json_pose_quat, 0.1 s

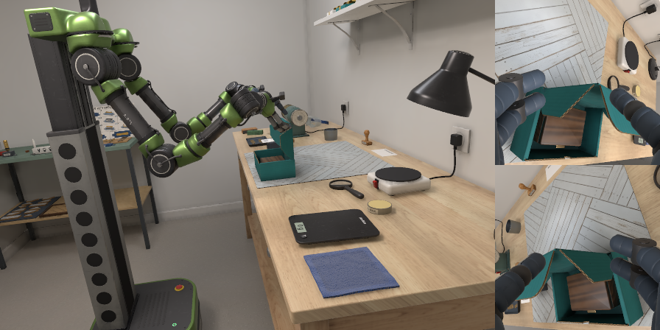R 705 -179 1117, 67 42 -61, -13 -75 -65, 59, tips 0 -38 145, 12 37 147, -12 38 146. L 714 169 1117, 65 -45 -61, 9 -75 65, 59, tips 0 39 145, 12 -37 147, -12 -37 147. Base. Camera 442 -1438 1323, 8 96 -28, 99 -11 -10
{"right": {"position": [0.705, -0.179, 1.117], "rotation": [0.305, -0.880, 0.183, -0.315], "gripper": 0.059, "thumb": [0.000, -0.038, 0.145], "index": [0.012, 0.037, 0.147], "middle": [-0.012, 0.038, 0.146]}, "left": {"position": [0.714, 0.169, 1.117], "rotation": [0.314, 0.883, 0.162, 0.309], "gripper": 0.059, "thumb": [0.000, 0.039, 0.145], "index": [0.012, -0.037, 0.147], "middle": [-0.012, -0.037, 0.147]}, "base": [0.000, 0.000, 0.000]}

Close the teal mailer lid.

{"right": {"position": [0.721, -0.182, 1.099], "rotation": [0.288, -0.883, 0.312, -0.199], "thumb": [0.000, -0.039, 0.145], "index": [0.012, 0.038, 0.147]}, "left": {"position": [0.730, 0.172, 1.099], "rotation": [0.296, 0.889, 0.292, 0.191]}}
